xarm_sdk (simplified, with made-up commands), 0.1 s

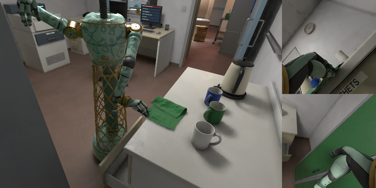R 339 -262 1300, 0 0 -100, 100 0 0, 81, tips 13 -10 103, 18 89 104, 3 90 105. L 463 218 888, 49 69 -53, -31 -43 -85, 0, tips 13 -33 106, 19 -44 106, 3 -41 106. Camera 1094 84 1440, -82 13 -56, 12 99 6
right.set_servo_cartesian([339.3, -262.4, 1300.2, -179.9, 0.0, 90.0])
right.set_gripper_position(850)
right.move_thumb(12.6, -10.3, 103.3)
right.move_index(17.8, 89.0, 104.3)
right.move_middle(3.4, 89.6, 105.3)
left.set_servo_cartesian([463.4, 217.9, 887.6, -122.0, -0.1, -35.4])
left.set_gripper_position(0)
left.move_thumb(13.3, -33.1, 105.9)
left.move_index(18.8, -43.8, 106.1)
left.move_middle(3.2, -40.7, 106.2)

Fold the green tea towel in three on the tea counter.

right.set_servo_cartesian([339.3, -262.6, 1300.2, -179.9, 0.1, 90.0])
left.set_servo_cartesian([463.5, 217.8, 888.8, -121.8, -0.8, -35.4])
left.move_thumb(13.8, -51.2, 98.9)
left.move_index(16.7, -31.9, 101.1)
left.move_middle(4.2, -34.3, 102.7)
